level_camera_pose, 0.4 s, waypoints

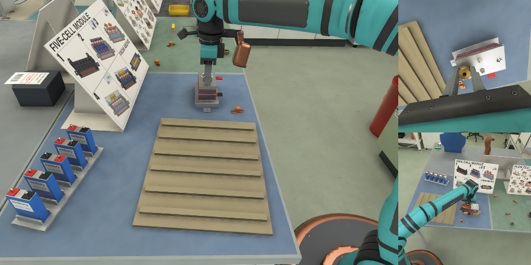R 38 440 787, 0 100 0, 7 0 100, 27. Base. Camera 541, 1 65 76, 100 -2 0
R510610447500600500507500600027 B500500500

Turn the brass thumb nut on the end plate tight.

R509610447500600500537500593017 B501501500
